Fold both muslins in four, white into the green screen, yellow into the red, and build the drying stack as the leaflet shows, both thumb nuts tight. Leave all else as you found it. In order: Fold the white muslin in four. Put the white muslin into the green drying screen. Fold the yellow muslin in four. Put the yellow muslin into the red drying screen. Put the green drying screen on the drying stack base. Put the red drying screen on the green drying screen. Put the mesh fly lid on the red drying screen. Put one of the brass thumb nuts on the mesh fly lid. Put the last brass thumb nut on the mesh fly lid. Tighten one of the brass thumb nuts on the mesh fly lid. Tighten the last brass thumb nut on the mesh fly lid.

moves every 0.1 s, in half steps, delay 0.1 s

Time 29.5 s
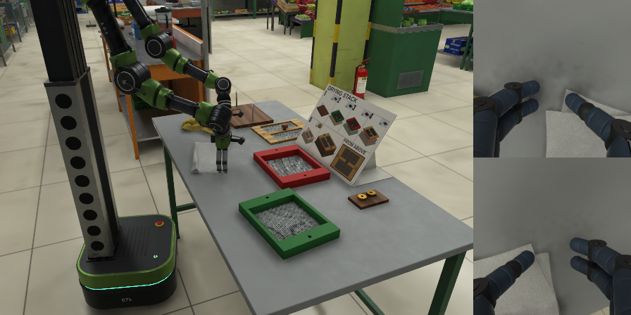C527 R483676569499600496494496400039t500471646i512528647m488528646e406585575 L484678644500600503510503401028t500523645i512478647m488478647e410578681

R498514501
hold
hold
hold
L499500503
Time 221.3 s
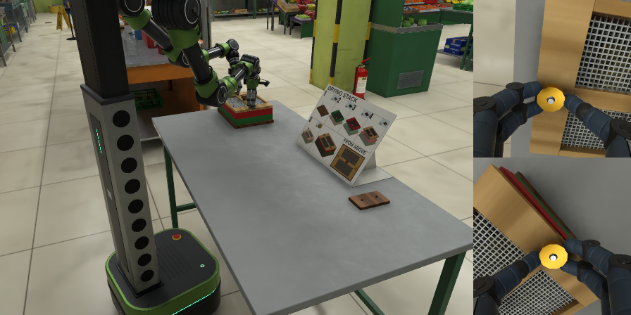C527 R517655695500600501475501403021t500480644i512522647m488515645e472610602 L497655749500600500543500410021t500520644i512480646m488484646e432595701

R504498498500370500500i500502500 L506504499500372500500
R501500497502358499500 L505502496499358498500t500502500
R499500498503352501500m500499499 L502504495499354498500t500502500
R496500500503350501500t500500499 L501504493498352496500
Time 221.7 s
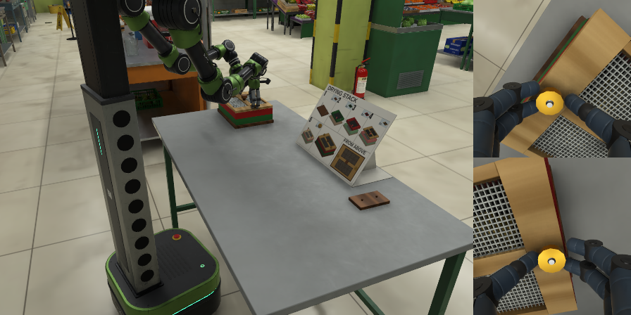C527 R518655695501600499532499405027t500478644i512524647m488518645e478607605 L498655750499600501585501448027t500523644i512478646m488479646e426603694

R494500496501350502500t500501499 L501504493500352496500
R494498496501368502500t500496502i500495500m500504502 L502502495502368495500t500497502i500503501m500499501
R495498498502410504500t500504501i500490498m500499501 L503502497502410495500t500493502m500497501
R496498502502452504500t500514496i500479494m500491498 L502502499503454497500
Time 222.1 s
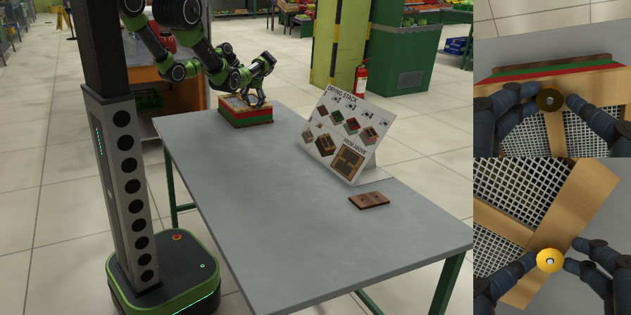C527 R518655694502600500589498455032t500476644i512532648m488518645e486598614 L498655749499600499597501523027t500523644i512478646m488480646e420610685

R497500508501482502500t500525490i500470490m500482493 L503504501501484497500t500497499i500504499m500505499
Ri500469490 L500506500500498500500t500489494i500512496m500514496
R497500512503500501500m500491496 L500506500500504500500t500481489i500520492m500521492
R499498512503508501500i500467490m500496499 L500504500500512500500t500481490m500516494
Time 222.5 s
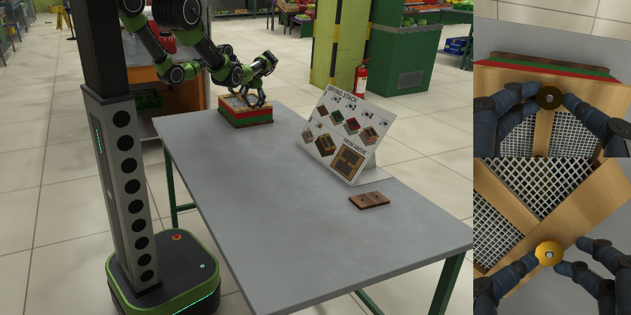C527 R518655693501600499596499472023t500481643i512534648m488506641e487595617 L498655749500600500591499541021t500519645i512479646m488482646e420611683

R500496509504528500500m500495499 L501502497500532500500t500479490i500521493m500516494
R500496509504546500500i500467490 L501502497499550498500
R500496511504560500500t500517493m500494498 L499502498499562498500
R500496509503566503500t500517493i500471491 L500502500499568498500t500480491i500522493m500513495
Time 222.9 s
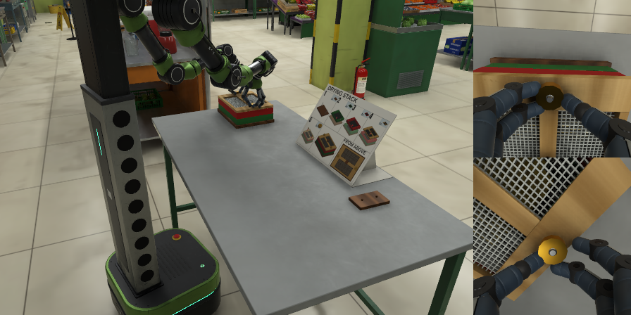C527 R518655694501600499592499460015t500485642i512529648m488503641e486597615 L498655749500600500596500529017t500518643i512480645m488486644e420610684

R501496508503570503500t500517493m500497499 L501502502499572498500
R503496507503572503500t500516493i500475492 L501502502499572498500i500524491m500508497
R502496505503572501500i500477493m500498500 L501502502501574497500
R504496505503572501500t500515494i500479493m500499500 L501502502501574497500i500523492
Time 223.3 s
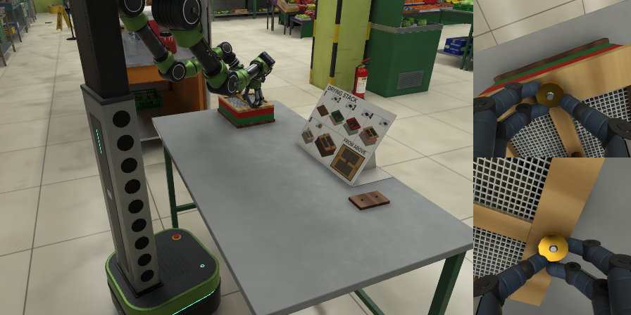C527 R517655694500600499572500430006t500488641i512522647m488500639e483602610 L498655749499600500600501492014t500516643i512479646m488491644e421608688

R505496502503572501500t500513495i500481494m500501501 L501502502499574498500
R505496502503574501500t500511496i500483494m500502501 L503502503499572498500
R506496499502574499500t500509496i500485495m500504502 L503502503499572498500t500481492i500525491
R508498499502574499500t500508497i500487496m500504502 L505502502499572498500
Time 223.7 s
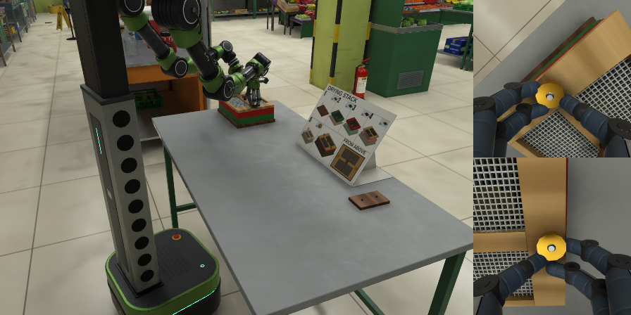C527 R517655695500600500541500409006t500487642i512520647m488500640e479606606 L497655749499600500589501455014t500516643i512479646m488490644e424604693

R508498499502574499500t500508497i500490497m500504502 L505502502499574498500i500523492
R509498496502574499500t500508497i500492497 L505502502499574498500i500525491
R509498496502574499500i500493498m500503501 L506502499499574498500i500524492
R511500495502566499500t500509497 L506502499499566498500i500525491
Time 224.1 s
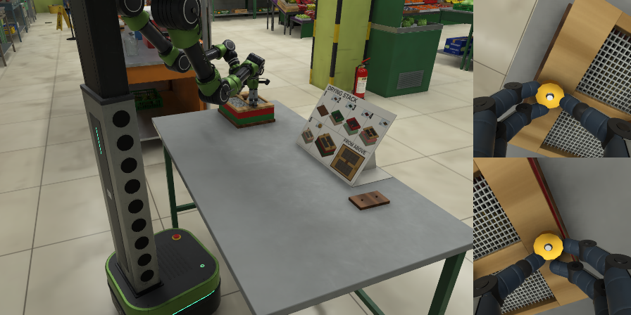C527 R517655696500600500503500400010t500484643i512518647m488504642e475609604 L497655749500600501566501425014t500516643i512479646m488490644e428599697

R509500496502546499500t500511496i500488496m500501500 L505502498499546498500i500523491
Rt500513495i500485495m500499500 Li500525490m500507497
R500500496500492500500 L503498497500492500500
hold
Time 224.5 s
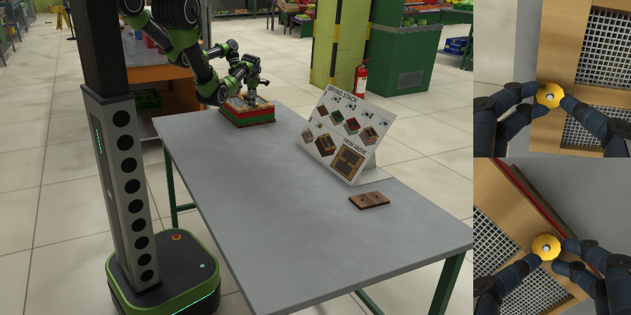C527 R517655696500600501476501403015t500481644i512521648m488505643e473610603 L497655749501600500542500409014t500516643i512479646m488491644e431595700

R500500496
L503498497500496500500
hold
hold
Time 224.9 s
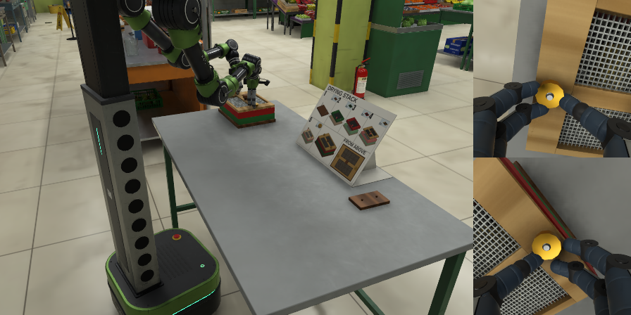C527 R517655696500600500483500402013t500482644i512521647m488505643e473610603 L497655749500600501548500412014t500516643i512479646m488490644e431596700

hold
R501498497500500500500t500512496 L501498497
hold
hold
hold
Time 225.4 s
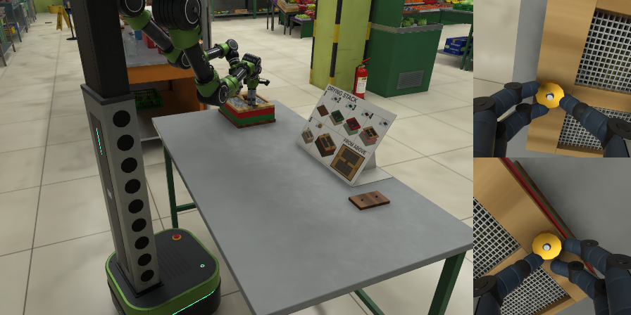C527 R517655696500600500483500401013t500483644i512521648m488505643e473609603 L497655749500600501548500412014t500516643i512479646m488490644e430596700

Rt500509497i500488496 Lt500486494i500520493m500506498
Rt500503499i500496499 Lt500495498i500507498m500502499
Rt500499500i500501500m500501500 Lt500501500i500499500m500499500
Rt500498500i500502500m500502500 Lt500502500i500498500m500498500
Rt500497500i500504500m500504500 Lt500503500i500497500m500497500
Rt500496500i500505500m500505501 Lt500504500i500497500m500496500
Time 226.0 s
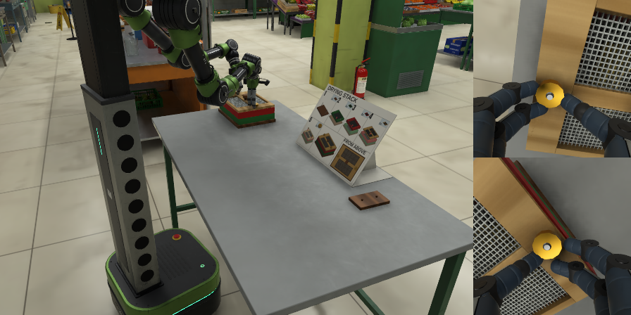C527 R517655696500600500483500401015t500481644i512522648m488505643e473609603 L497655749500600500548500412018t500518643i512477646m488489644e430596700

Rt500487501i500509500m500519503 Lt500511501i500491500m500483501
Rt500485501i500506499m500520503 Lt500510502m500479502
Rm500517503 Lt500508502i500496501m500478502
Rt500495500m500510501 Lt500505501i500501500m500492501
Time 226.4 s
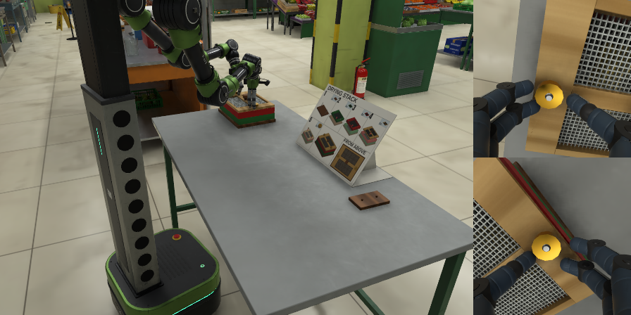C527 R517655696500600500483500401037t500471645i512529648m488520645e473610603 L497655749500600500548500412036t500526644i512470646m488476645e431596700

Rt500500501m500505501 Lt500504501i500502500m500500501
Rt500503501 Lt500504501m500504500
Rt500503500
Rt500501500i500499500 Lt500503501
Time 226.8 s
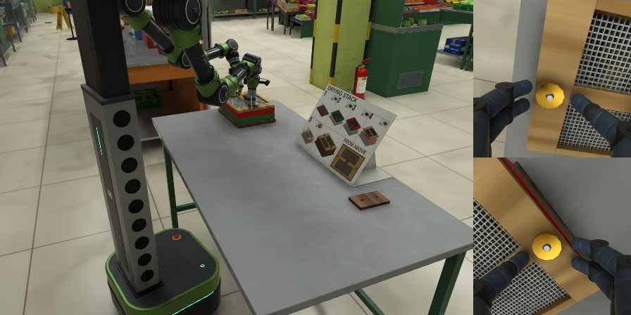C527 R517655696500600500483500401046t500466646i512530647m488529646e473610603 L497655749500600500548500412043t500530645i512470646m488468647e430596700

Rt500504499i500496499m500498499 Lt500503501m500501500
Rt500501500i500499500m500501500
Ri500501500
R501500497
R508500499 L501502497
R515500500 L504502500501498502500
R521500502 L507504501
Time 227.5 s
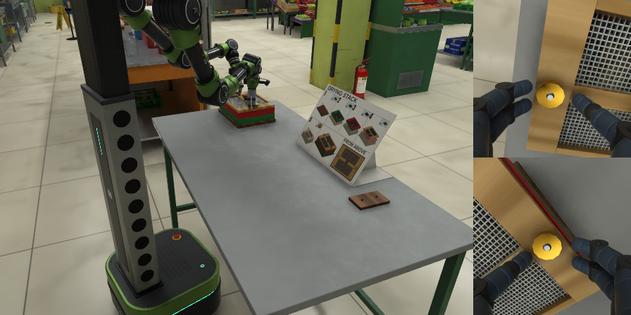C527 R517655696500600500483500401044t500469645i512530647m488529646e473609603 L497655749500600500548500412044t500531646i512470646m488470646e430596700

R521500502500492500500m500501500 L507504501501490502500t500502500
R516502502500458500500 L507504501500464500500
R509502500500418500500 L504504500500432500500
R502502499502386499500 L502504499502406499500
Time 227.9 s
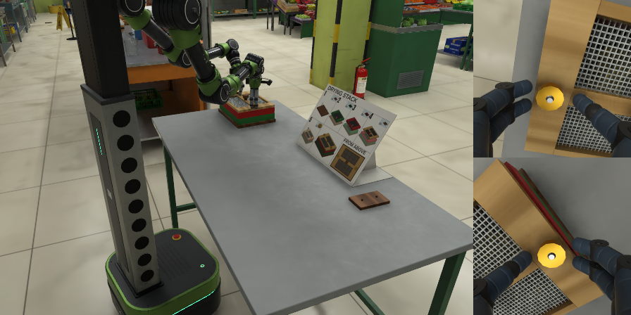C527 R520655697500600500493500400044t500469645i512530647m488530646e477607605 L498655750500600500556500417045t500532645i512470646m488470646e430597700

R497502499502370499500 L501504497502394499500
R495502498503362501500 L499504498502390499500
R495500498501360502500 L501502497500388500500t500499500
R495500498501360502500 L501502497500388500500
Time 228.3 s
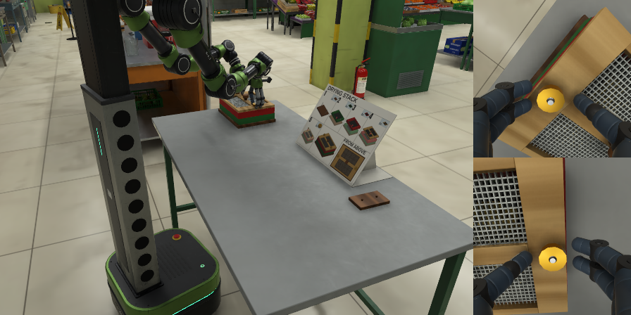C527 R521655697501600500550499413044t500469645i512530647m488530646e482603609 L498655750499600500588501452046t500533646i512470646m488470646e425603694

R494500496501360502500 L501502502501386497500t500495499i500502500m500501500
R496502495499362503500 L499502507503384497500t500487498i500508499m500505500
R495500498498368501500 L498502510503384497500t500474495i500523496m500512498
R492500497498402501500 L501500506503408497500t500466490i500536492m500519495
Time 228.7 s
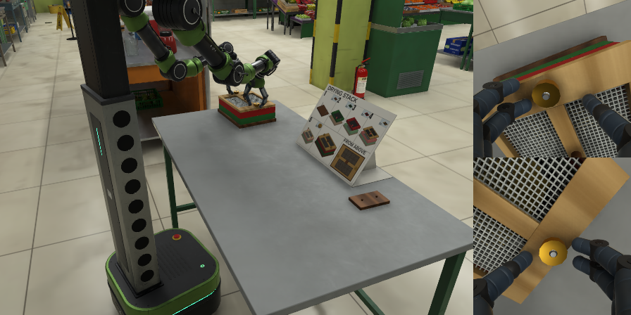C527 R521655696501600501596499470043t500470645i512530647m488530646e489591619 L498655749498600500600502505061t500541646i512454648m488470646e422608687

Rt500497501i500495499 Lt500467490i500542492m500518495
R489500496499474503500i500488498 Lt500470490
Ri500481498
Ri500477497
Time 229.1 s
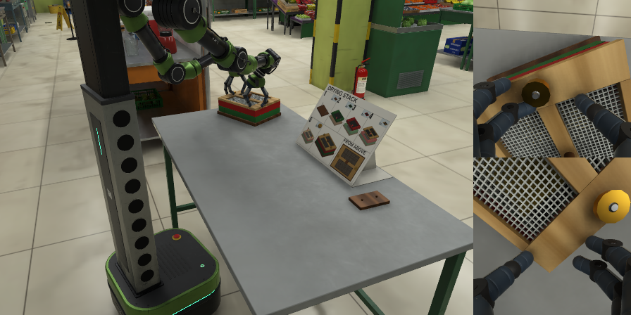C527 R521655696500600501599500511051t500470645i512545648m488530646e492582626 L497655750498600500594501533055t500534645i512446648m488476645e420610684

Rt500497500i500474496
R491500500i500471495
Ri500468494 L505498498500484496500
R493500499i500466493 L505498498500494496500
R494500496i500464492 L503498497500508496500
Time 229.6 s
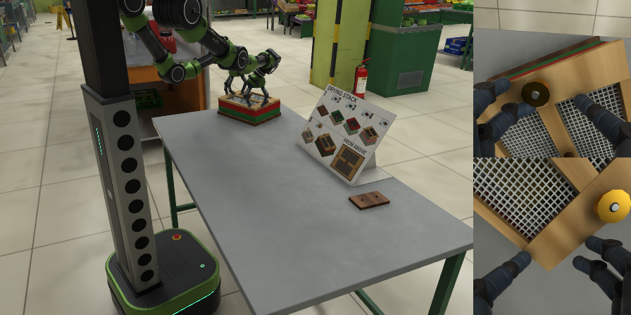C527 R521655696500600500599500512053t500467645i512544648m488530646e493581627 L498655750498600500595502532054t500532645i512446648m488476645e420610684

R493498494i500463491 L502498499500520496500
R491494495500498500500t500501500i500464490 L503492501500528496500t500481493i500542493m500509497
R491486500500502500500i500466490 L502484504498530496500t500489496i500541493m500508498
R494468505501514502500t500502500i500468490 L503468503t500500501m500504499
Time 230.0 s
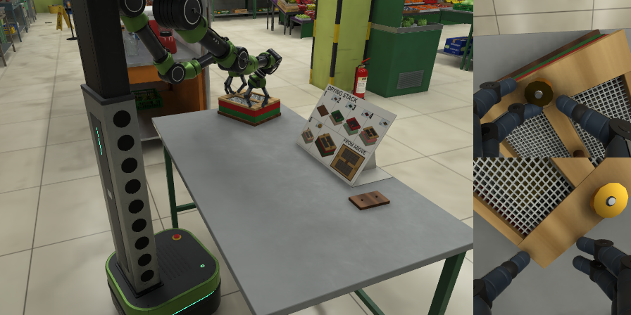C527 R522655695500600500599500511047t500467645i512532647m488530646e492583626 L497655750498600501598502518021t500509637i512456648m488485643e420609686

R502456504500528500500i500494499 L500454500499504498500t500506504i500527495m500498501
R512460501501542502500i500517506 L499452498501492497500t500510504i500517496m500493502
R516474506502548499500i500523507 L500466496502486499500t500508505i500508500m500496503
R516486512500550500500i500517504 L498484495500486500500t500513504i500494502m500489503
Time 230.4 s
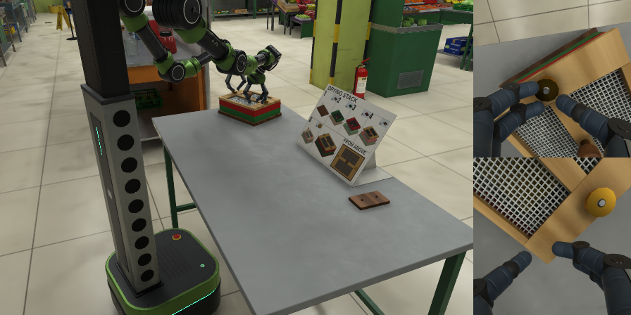C527 R522649696500600500600500496038t500468646i512517644m488530646e492586623 L497650751500600500599500514018t500517642i512480644m488482644e420609686

R517494519500550500500i500509502 L495492498500486500500t500510503
R513496514500538500500i500504501 L493496499500488500500
hold
hold
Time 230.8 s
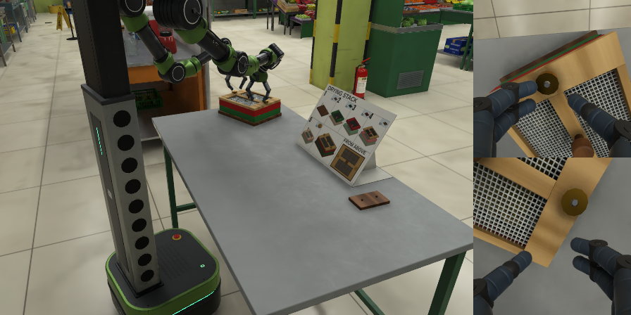C527 R525648699500600500597500474044t500469646i512529646m488530646e493586623 L496649751499600500598500521035t500527645i512475646m488474646e420609686

hold
L501496497
hold
L499498498
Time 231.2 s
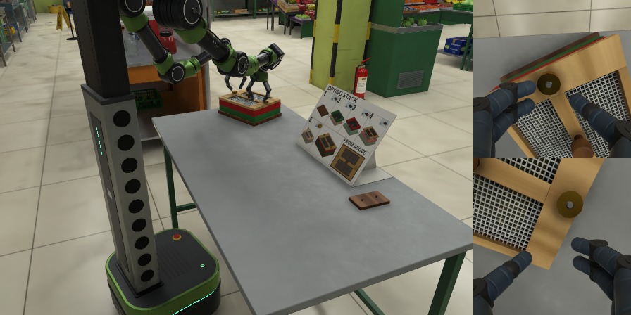C527 R525648699500600500595500470044t500469646i512529647m488530646e493586622 L496648750500600500597500522037t500528645i512474646m488473646e420610685

hold
hold
hold
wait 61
R503498501500508500500 L499498498500496500500
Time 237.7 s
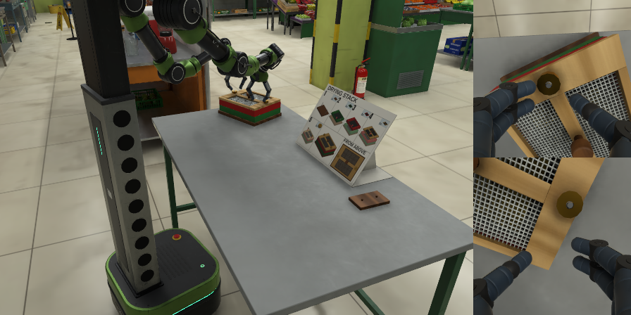C527 R525648699500600500595500470044t500469646i512529647m488530646e493586622 L496649751500600500597500522037t500528645i512474646m488473646e420610685

R507498506500518500500 L497498499500494500500
R512498512500530500500 L497498499500490500500
R516498517500538500500 L496498500500486500500
R520498520500544500500 L496498502500484500500
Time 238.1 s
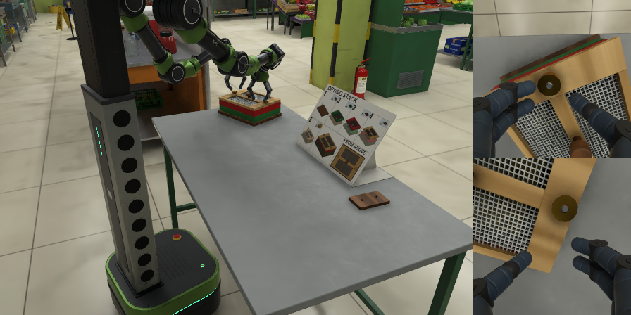C527 R526648701500600500592500461044t500469646i512529647m488530646e493586623 L496649751499600500597501526037t500528645i512474646m488473646e420610685

R521498522502546499500 L496498502500482500500
R521498522502548499500 L496498502502482499500
R521498522502548499500 L496500502502482499500
R521498522502548499500 L496500502502484499500
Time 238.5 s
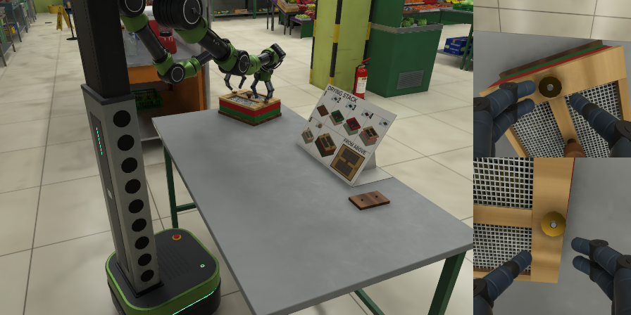C527 R530649705500600500579500439044t500469646i512529647m488530646e494584623 L495649751500600500594500535037t500528645i512474646m488473646e420610685

R521498522502546499500 L497500499500484500500
R521500522500546500500 L497500499500484500500
R518504520500542500500 L497504499500484500500
R512514512500530500500 L496514502
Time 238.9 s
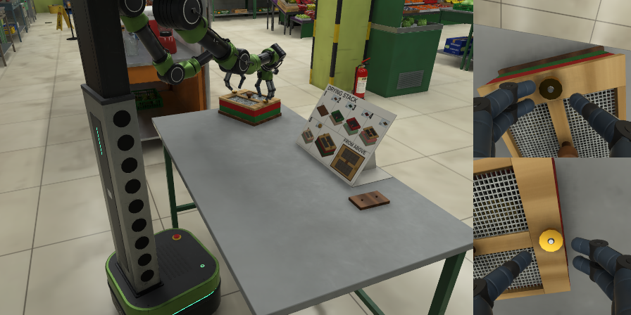C527 R533649708500600500561500421044t500469646i512529647m488530646e494583624 L495649752500600500590500543037t500528645i512474646m488473646e419610684

R507524506 L497524499
R502526499 L497526499
R499524498 L498524496
R498516496 L499516498
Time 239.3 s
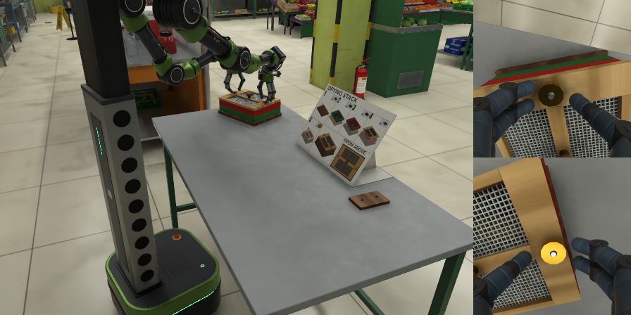C527 R535652710500600500553500415044t500469646i512529647m488530646e495581625 L495653752500600500589500546037t500528645i512474646m488473646e419611683

hold
hold
hold
hold
hold
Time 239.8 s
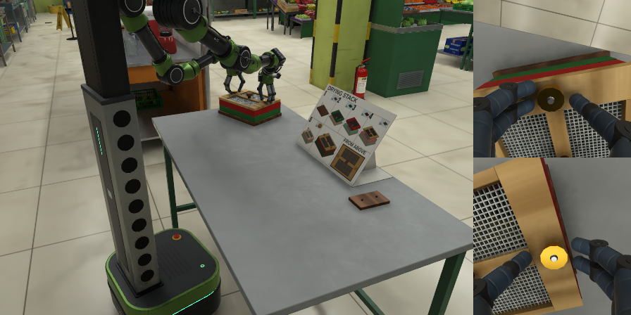C527 R535654710500600500553500415044t500469646i512529647m488530646e495580625 L495654752500600500589500546037t500528645i512474646m488473646e419611683

hold
hold
hold
R498496495
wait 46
R498500496t500505500i500495500m500495500 L499500498t500498500i500501500m500501500
R498502496t500509500i500491500m500491500 L499502498t500493498i500505499m500505499
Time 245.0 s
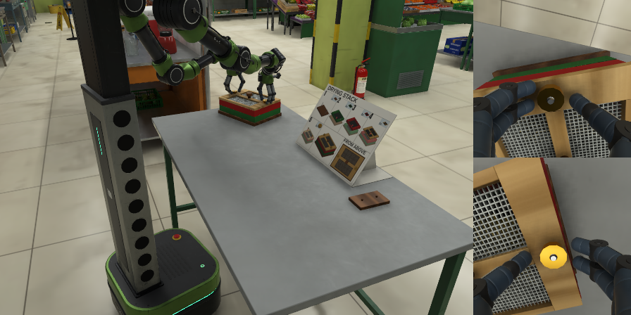C527 R534654710500600500553500415044t500469646i512529647m488530646e495581625 L495654752500600500589500546037t500528645i512474646m488473646e419611683

Rt500512500i500488500m500488500 Lt500493500i500507500m500507500
Rt500508500i500493500m500492500 Lt500497500i500502500m500502500
Rt500507498i500495499m500495499 Lt500489497i500509498m500509498
Rt500515494i500488496m500489496 Lt500479491i500516494m500517494
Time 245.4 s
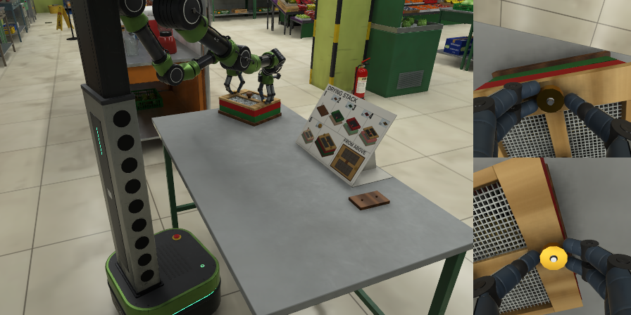C527 R534654710500600500553500415024t500479646i512520647m488520647e495580625 L495655752500600500589500546026t500522645i512479646m488478646e419611683

Rt500524489i500481492m500483493 Lt500476489i500519493m500520493
Rt500524488i500480492m500482493 Lm500517494
R498496495t500524489i500480492m500482493 Li500517494
R498496495502502499500
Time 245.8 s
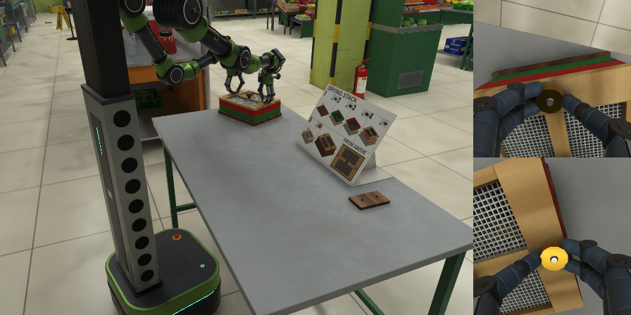C527 R534655710500600500553500415020t500481644i512518646m488518645e495581625 L495655753500600500589500546018t500518643i512482645m488482645e419611683

R494496492502504499500 L498496496500502500500
R489496485502508499500t500518492i500484494m500487495 L500496496500506500500
R484496479500512500500t500516494i500485495m500489496 L502496495500510500500
R475496469500516500500t500519492i500483494m500487495 L501496493502516499500
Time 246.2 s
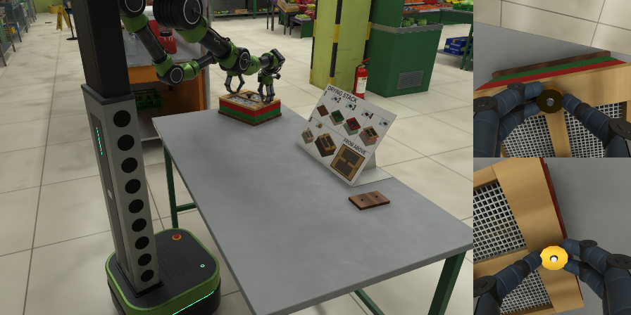C527 R534655710501600500551500414019t500481644i512519646m488517645e493585623 L495655752499600500589501545018t500517643i512482645m488482645e419611683

R468496464499518503500t500521491i500481493m500486495 L503496492502518499500
R465496461501520502500t500523489i500479491m500484494 L503496492501520497500
R463496462501520502500m500485494 L503496492499522498500
R461498462500522500500 L503496492499522498500
